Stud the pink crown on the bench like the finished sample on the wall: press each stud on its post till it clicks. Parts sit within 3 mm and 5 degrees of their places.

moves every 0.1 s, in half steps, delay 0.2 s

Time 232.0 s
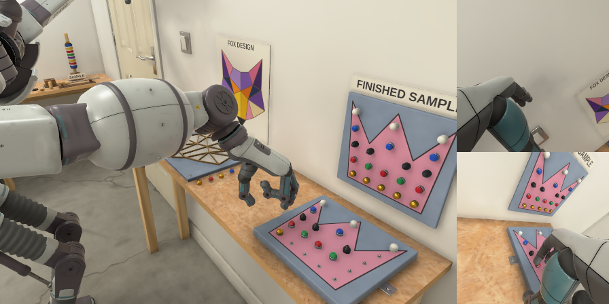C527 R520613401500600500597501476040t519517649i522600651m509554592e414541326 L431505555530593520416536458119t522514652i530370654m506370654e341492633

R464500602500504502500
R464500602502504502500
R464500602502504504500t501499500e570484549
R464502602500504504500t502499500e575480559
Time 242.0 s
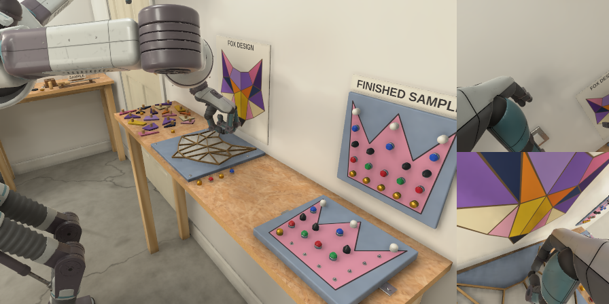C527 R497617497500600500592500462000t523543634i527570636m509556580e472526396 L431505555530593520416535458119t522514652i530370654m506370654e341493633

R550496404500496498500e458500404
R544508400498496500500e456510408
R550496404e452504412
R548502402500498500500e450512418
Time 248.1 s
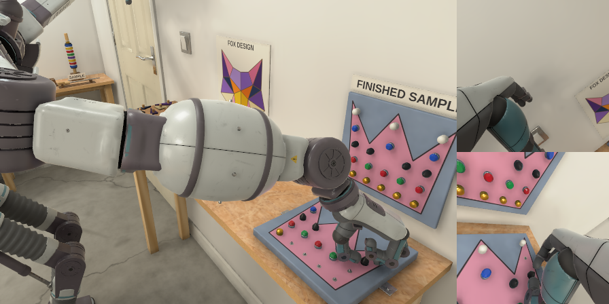C527 R565622357500600500598500479007t523538634i526578636m509554588e431537337 L431505555530593520416536458119t522514652i530370654m506370654e341492633

R498486504t501504500i501494500
R498494504t500503500i500494500
R500500502i501494500
Rt500504499i501495499
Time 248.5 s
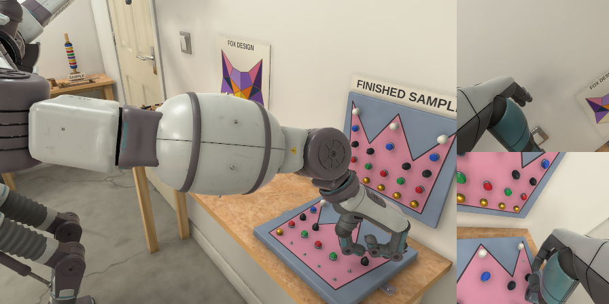C527 R565618358500600500598500479000t524545634i527570636m508554592e430537337 L431505555530593520416536458119t522514652i530370654m506370654e341492633

R500504500t500504499
R500506500t500504500
R500510500t500504500
R500516500t500501499i500498499m500500499
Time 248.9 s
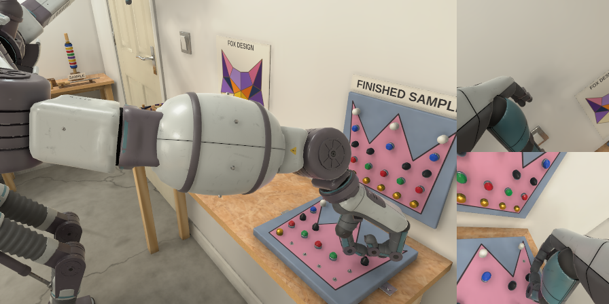C527 R565619358500600500598500479000t524548633i528566636m508554592e431537337 L431505555530593520416536458119t522514652i530370654m506370654e341492633

R500522500t500501499i500497499m500500497
R498530498t501502498i501496498m501500496
R498536498t501506498i501494498m501500496
R500542496t502508497i501493497m500500496
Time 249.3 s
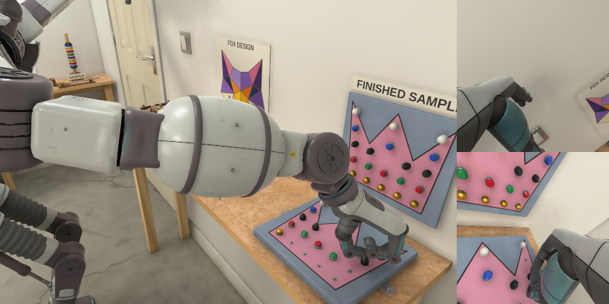C527 R565621358501600500598499479000t524548632i529564633m509554589e431537337 L430504556530593520416536458119t522514652i530370654m506370654e341492633

R500540494t501506499i500496500m500500496
R500540496t501504500i500498502m500500496
Rm500500498
Rm500500501
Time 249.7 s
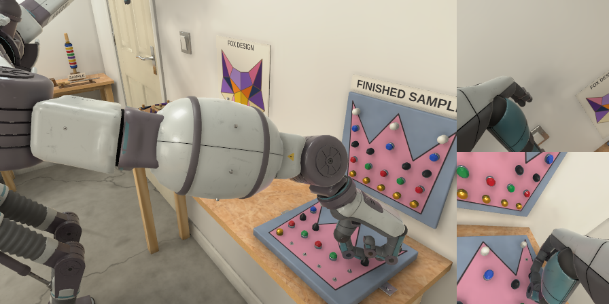C527 R565622358501600501598499479000t523548632i528563632m509555585e432538338 L430504556530593520416536458119t522514652i530370654m506370654e341492633

R500536496
R500520496
R498502498t501504500
R489482513t501501500i499502502m500500502
R475468531t501495500i499509501m500500505
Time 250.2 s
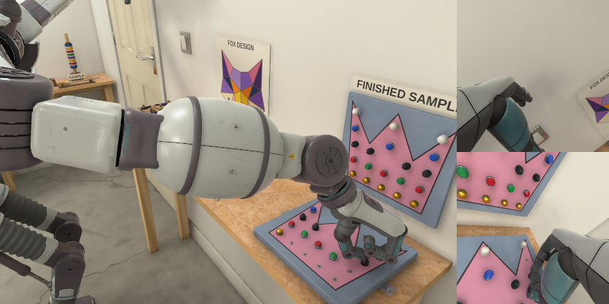C527 R565621358501600500598500479000t524548633i528563633m509555586e431538337 L430505556530593520416536458119t522514652i530370654m506370654e341492633

R458470558t500491501i498513500m500500503
R445484578t500492500m500500503
R442496587t500495500m500500503
R442502589i500502500m500500503
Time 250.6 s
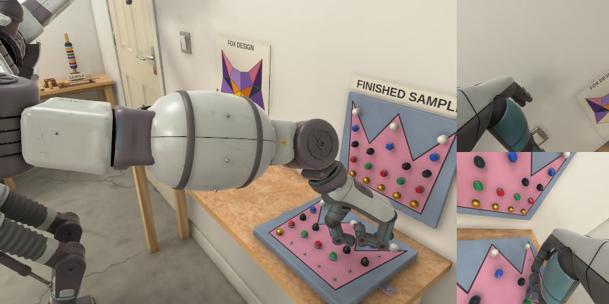C527 R558616367500600500598500479002t524542633i527574635m509554589e426538333 L431505555530593520416536458119t522514652i530370654m506370654e341492633

R440502589
R440502589
R440500587
R440502587
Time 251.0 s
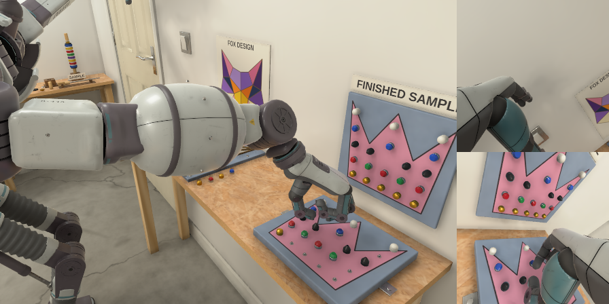C527 R545616386500600500598499479007t524539633i526577635m509554592e423539331 L431505555530593520416535458119t522514652i530370654m506370654e341492633

R440502589
R440500589
R440502587e519488513 Le498500500
R442500589
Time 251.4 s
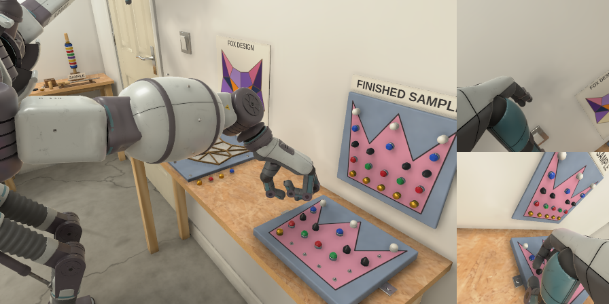C527 R532616405500600500598500479007t524539633i527577635m509554592e424539332 L431505555530593520416536458119t522514652i530370654m506370654e341492633

R434498599
R436500595500498500500
R440504587
R440502587e548484538
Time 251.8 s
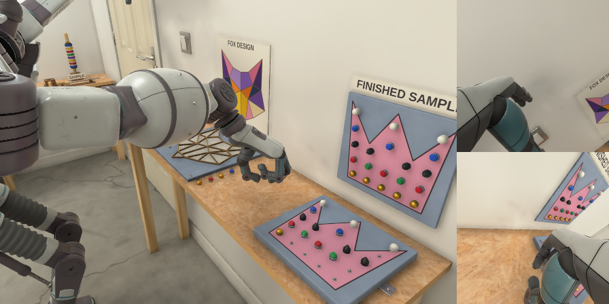C527 R519616425500600500598500479007t524539633i527577635m509554592e430537337 L431505555530593520416536458119t522514652i530370654m506370654e341492633

R442500587e550480544
R442500589e554478548
R440502589e559478558
R440502589
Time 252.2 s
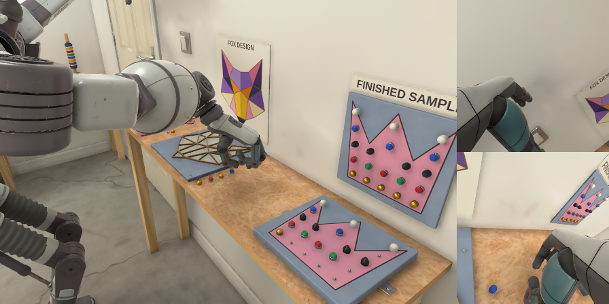C527 R506616444501600500598499479007t524539633i527577635m509554592e441533346 L431505555530593520416536458119t522514652i530370654m506370654e341492633

R440500589
R440500587e561484577
R442500587e562480587
R442500589e560484595
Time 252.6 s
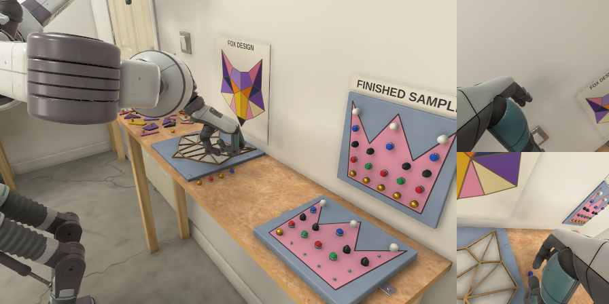C527 R492616463500600500598500479007t524539633i527577635m509554592e454529361 L431505555530593520416536458119t522514652i530370654m506370654e341492633

R440502589e556494598
R440500589e555496604
R440502589e549494610
R440502587e543502614
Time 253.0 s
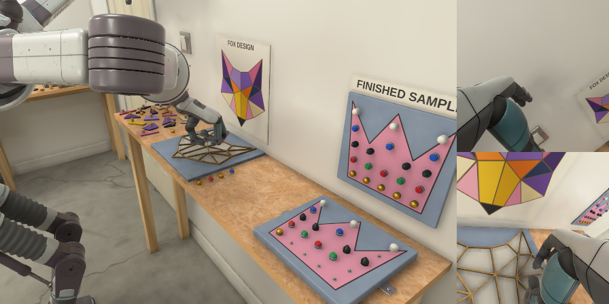C527 R479616483500600500598500479007t524539633i527577635m509554592e467527383 L431504555530593520416536458119t522514652i530370654m506370654e341492633

R442494589502500500500e535494619
R438506585e531508617
R442500589e525506617
R442502587e517510621
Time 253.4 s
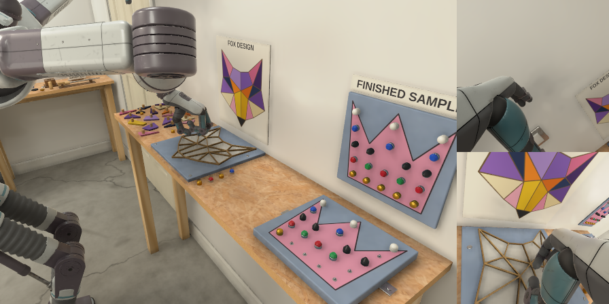C527 R466616502500600500598500479007t524539633i527577635m509554592e475527408 L431505555530593520416536458119t522514652i530370654m506370654e341491633

R442500587e511506620
R442504583e505512614
R449508572e498516602
R459510562e496516584
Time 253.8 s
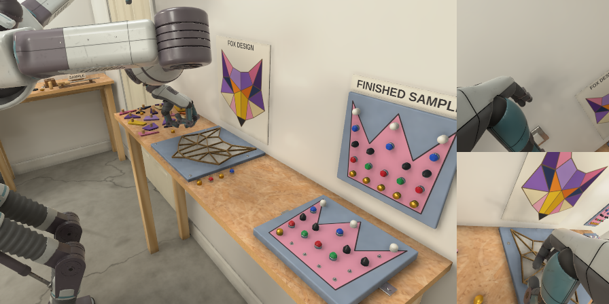C527 R453617521500600500598500479007t524539633i527577635m509554592e478529434 L431505555530593520416535458119t522514652i530370654m506370654e341492633

R468510547e495512564
R475508533
R487504517
hold
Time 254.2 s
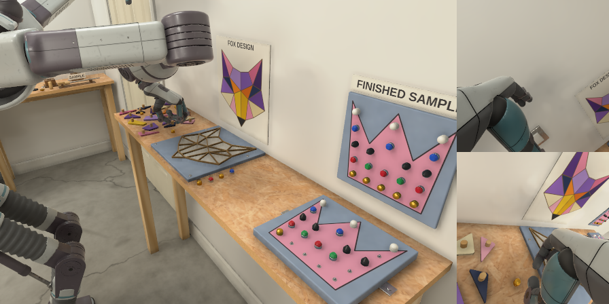C527 R444619533500600500598500479007t524539633i527577635m509554592e477532450 L431505555530593520416535458119t522514652i530370654m506370654e341492633

hold
hold
R502520506
R505538512
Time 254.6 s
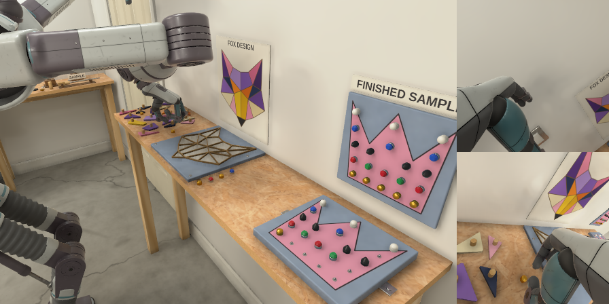C527 R443619534500600500598500479007t524539633i527577635m509554592e477532450 L431505555530593520416536458119t522514652i530370654m506370654e341492633

R504542510
R502534502e498516508
R500524498e498508506
R498514500t500503500i500499500
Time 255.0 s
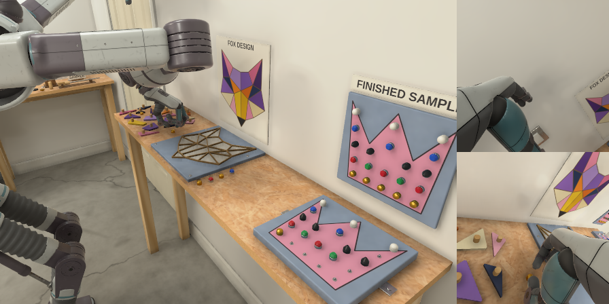C527 R444626536500600500598500479007t524539633i527577635m509554592e477537452 L431505555530593520416536458119t522514652i530370654m506370654e341492633

R498510500t500506500i500496500
R500506500
Ri501495500
Rt500498500i500500501
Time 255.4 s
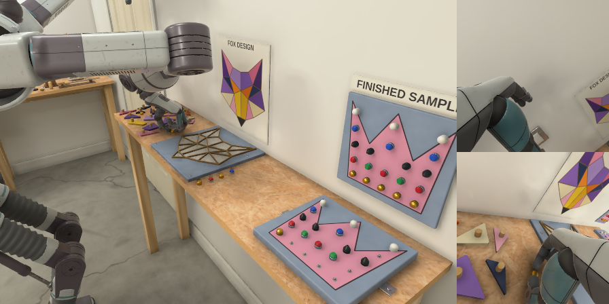C527 R444629536500600500598500479002t524543633i527575635m509554592e476538453 L431505555530593520416536458119t522514652i530370654m506370654e341492633

Rt500502498i500497498m500500499
Rt501506496i501494496m500499496
R500500500t502510495i502491495
R500486500t501509496m500500496
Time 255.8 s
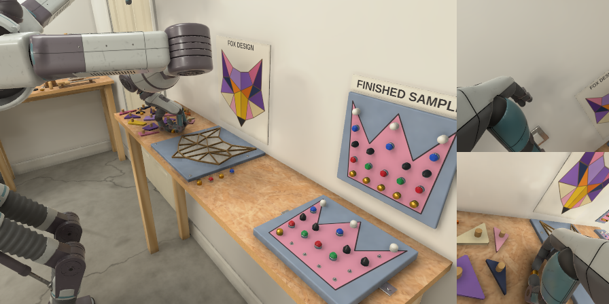C527 R444629536500600500598500479000t524543632i527573635m509554592e477538453 L431505555530593520416536458119t522514652i530370654m506370654e341492633

R502470498t501507498i501493498m500500496
R507458488t500504499i500496499m500500496
R515452471m500500496e504462460
R530462445m500500496e505462432
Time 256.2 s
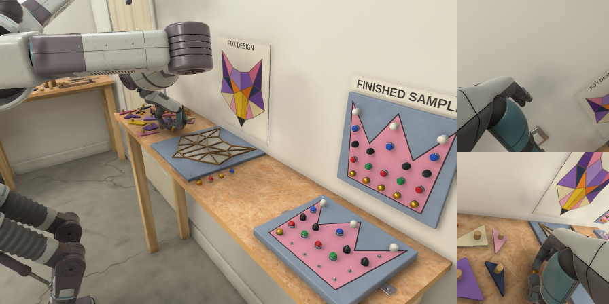C527 R444625536500600500598500479000t524544633i527573635m509554586e477536450 L431505555530593520416536458119t522514652i530370654m506370654e341492633

R541478424m500500496e506474404
R548492410t501505498i501495497m500500497e503486384
R552494408t501506498i501494497m500501497e495488382
R552498406t501507497i501493496e489490376
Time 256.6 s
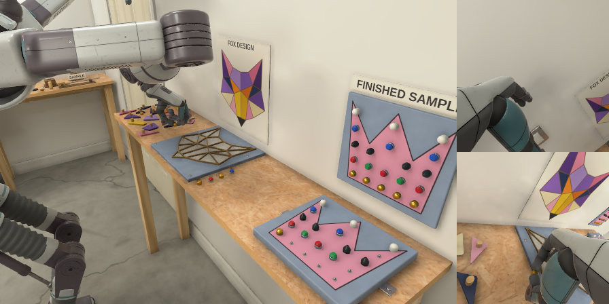C527 R451618523500600500598500479000t524544633i527573635m509554581e478529431 L431505555530593520416536458119t522514652i530370654m506370654e341492633

R550500406t501508497i501492496m500502499e481492379
R550500408t501509496i502491495e475494377
R552498408t501510496i502490495e467494377
R550502406t502511495i502489494e461498376
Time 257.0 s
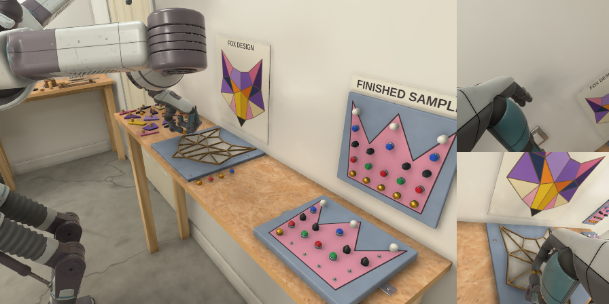C527 R462618502500600500598500480000t524544633i527573635m509556579e474527403 L431505555530593520416536458119t522514652i530370654m506370654e341492633

R550498406e451504380
R550500406e445508382
R552498408e439506389
R548504406498502500500e437512393
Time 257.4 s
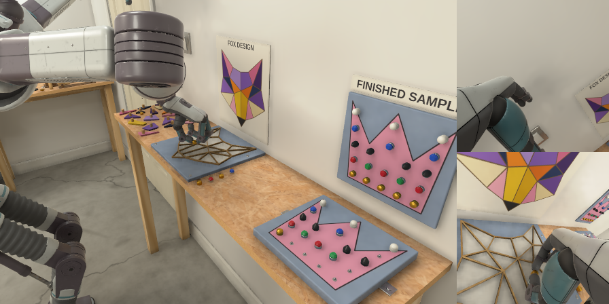C527 R474617481500600500598500480000t524544633i527573635m509556579e464527376 L431504555530593520416536458119t522514652i530370654m506370654e341491633

R552498408e432512399
R552500406e426518403
R550498406e422522409
R548500406e422524419
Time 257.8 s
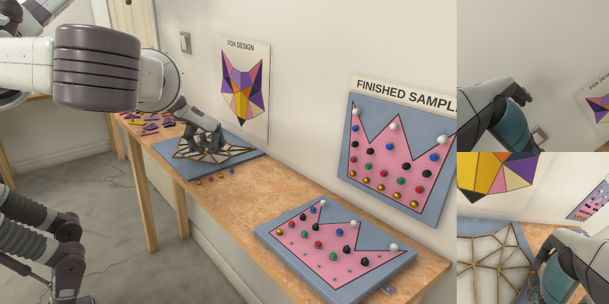C527 R485618461500600500598500479000t524544633i527573635m509556579e448531354 L431505555530593520416536458119t522514652i530370654m506370654e341492633

R550500408e423524425
R550500408e425526437
R550500408e428526445
R550500406e432522453
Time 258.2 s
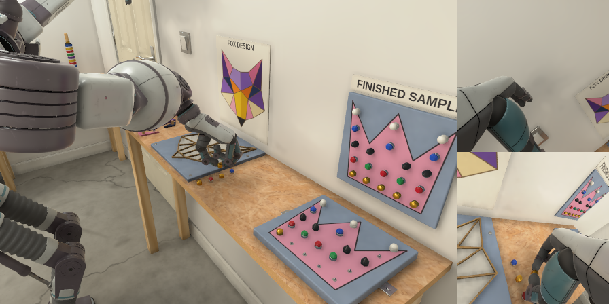C527 R496618440500600500598500479000t524544633i527573635m509556579e432536338 L431505555530593520416536458119t522514652i530370654m506370654e341492633

R550500406e436520459
R550500408e442518464
R550498408e449518472
R550498408e455518478
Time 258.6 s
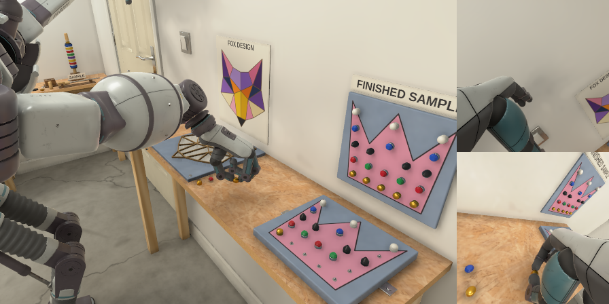C527 R507618420499600500598501479000t524544633i527573635m509556579e418541329 L431505555530593520416536458119t522514652i530370654m506370654e341492633

R550500408
R550500408
R550500406
R550498410
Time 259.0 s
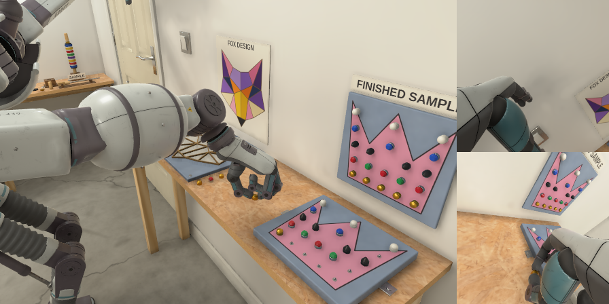C527 R518618399500600500598500479000t524544633i527573635m509556579e410544324 L431505555530593520416536458119t522514652i530370654m506370654e341492633

R544502416e484512495
R539506430
R532510445
R518516463
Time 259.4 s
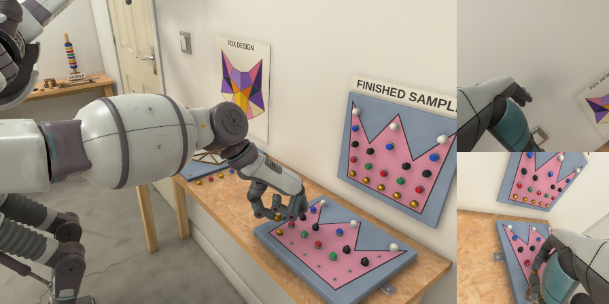C527 R528618380500600500598500479000t524544633i527573635m509556579e406545323 L431505555530593520416536458119t522514652i530370654m506370654e341492633

R511516479t501509496i502490495
R504512492t501508497i502491496m500500499
Rt501505498i501495497
R500500500
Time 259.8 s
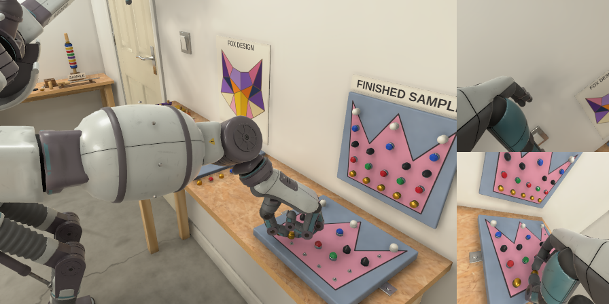C527 R532621373500600500598500479000t524544633i527573635m509556579e407545323 L431505555530593520416536458119t522514652i530370654m506370654e341492633

hold
hold
R500504500
R500508500
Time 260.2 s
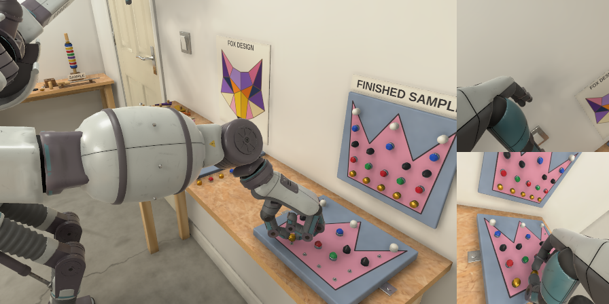C527 R532621373500600500598500479000t525544633i527573635m509556578e407545323 L431505555530593520416536458119t522514652i530370654m506370654e341492633

R500514500
R500514500
R500510500
hold
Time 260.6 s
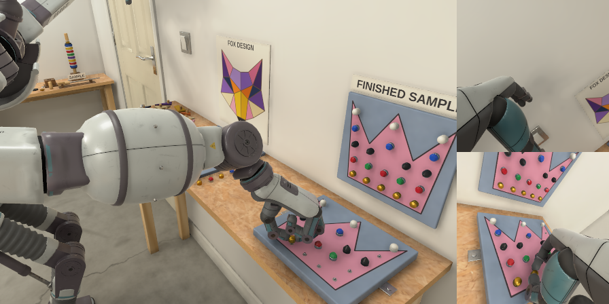C527 R532624373500600500598500479000t525544633i527573635m509556578e407545323 L431505555530593520416536458119t522514652i530370654m506370654e341492633

Ri501494498
hold
Rt500504498i501495498
R500500500t500501499i500499499
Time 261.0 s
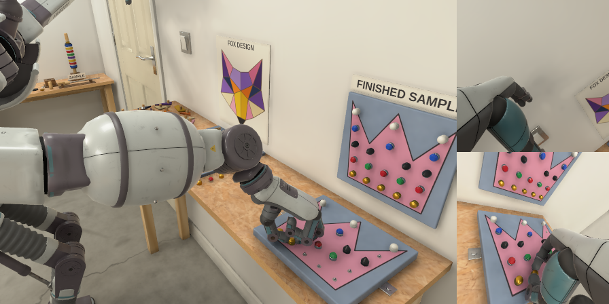C527 R532624373500600500598500479000t525544633i527573635m509556578e407545323 L431505555530593520416536458119t522514652i530370654m506370654e341492633

R500498500t500499500i500501500
hold
Rt500499500i500501500
Rt500498500i500501500
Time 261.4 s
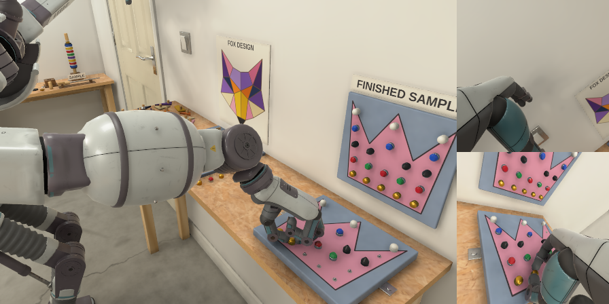C527 R532624373500600500598500479002t524543633i527574635m509556578e407545323 L431505555530593520416536458119t522514652i530370654m506370654e341492633

Rt500496500i499503500
R500498500i499503500m500500502
R500496500i500503500m500499507
R500492500
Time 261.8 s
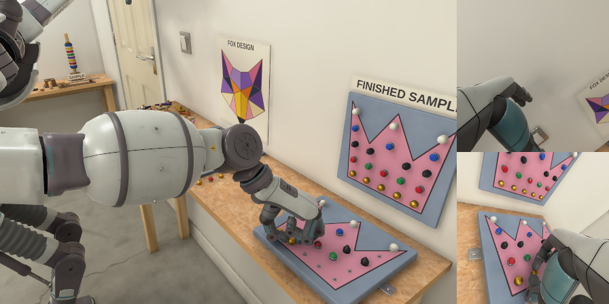C527 R532624373500600500598500479006t524540633i526577636m509556578e407545323 L431505555530593520416536458119t522514652i530370654m506370654e341492633

R500486500t500503500i500498500m500499512
R500484498t500506500i501495500
R500484498
R500490498i501495500
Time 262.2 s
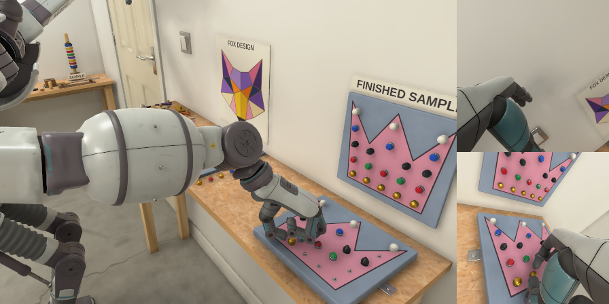C527 R532621373500600500598500479005t524540633i526577636m509554589e407545323 L431505555530593520416536458119t522514652i530370654m506370654e341492633

R502496498t500502500i500495500
Rt500502500i500495500
Rt500503500i500495500
R500504500t500504500i501496500
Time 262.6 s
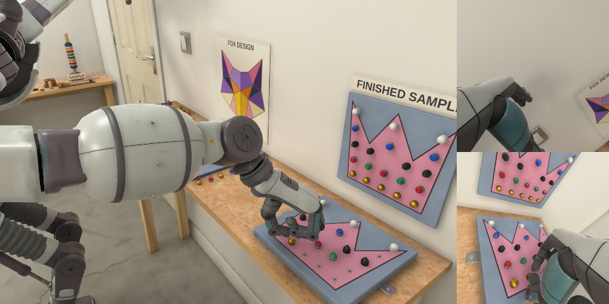C527 R532620372500600500598500479000t524545633i527570636m509555593e406545323 L431505555530593520416536458119t522514652i530370654m506370654e341492633

R498506500t500504500
R498510500t500504500
R500514500t500500499i500498499
R500522500t500501499i500497498m500500497
